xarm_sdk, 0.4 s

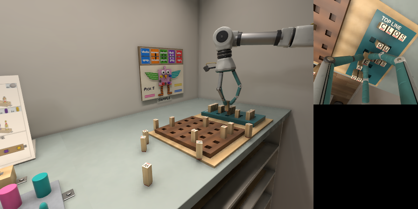R 572 -349 92, -9 -5 -99, 4 -100 4, 15, tips 0 -13 199, 13 6 199, -13 7 199. Base. Camera 183 303 258, 81 -53 -23, -56 -83 -5
arm.set_servo_cartesian([571.7, -348.6, 91.9, 177.5, 5.2, 1.8])
arm.set_gripper_position(73)
arm.move_thumb(0.0, -12.9, 198.7)
arm.move_index(12.6, 6.5, 199.2)
arm.move_middle(-12.8, 7.2, 199.0)
base.move(0.0, 0.0, 0.0)

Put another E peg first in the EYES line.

arm.set_servo_cartesian([571.4, -348.8, 65.6, 177.2, 5.0, 1.7])
arm.set_gripper_position(0)
arm.move_thumb(0.0, -11.0, 198.3)
arm.move_index(7.8, 5.4, 197.7)
arm.move_middle(-7.3, 5.8, 197.2)
base.move(0.2, 0.1, 0.0)
